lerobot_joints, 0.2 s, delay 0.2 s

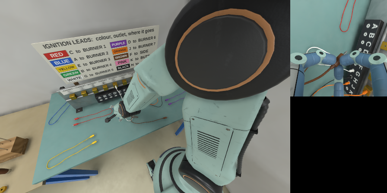R joints -30 11 139 27 -12 11, 397 220 997, 53 24 -81, 84 -24 48, 10, tips 0 -14 132, 10 5 131, -12 7 132. Torso joints 301. Base. Camera 40 181 1547, 57 -24 -78, -38 -92 0
{"j1.pos": -30.1, "j2.pos": 11.0, "j3.pos": 138.8, "j4.pos": 27.2, "j5.pos": -12.4, "j6.pos": 10.7, "grip.pos": 7, "thumb_x.pos": 0.0, "thumb_y.pos": -13.6, "thumb_z.pos": 132.3, "index_x.pos": 9.7, "index_y.pos": 5.3, "index_z.pos": 131.4, "middle_x.pos": -12.0, "middle_y.pos": 7.2, "middle_z.pos": 132.3, "t1.pos": 300.9, "forward.pos": 0.0, "left.pos": 0.0, "turn_left.pos": 0.0}

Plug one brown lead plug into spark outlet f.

{"j1.pos": -26.9, "j2.pos": 20.9, "j3.pos": 133.7, "j4.pos": 33.1, "j5.pos": -21.5, "j6.pos": 27.0, "grip.pos": 0, "thumb_x.pos": 0.0, "thumb_y.pos": -6.5, "thumb_z.pos": 128.0, "index_x.pos": 9.7, "index_y.pos": 5.5, "index_z.pos": 132.3, "middle_x.pos": -3.6, "middle_y.pos": -2.5, "middle_z.pos": 124.1, "t1.pos": 300.9, "forward.pos": 0.0, "left.pos": 0.0, "turn_left.pos": 0.0}
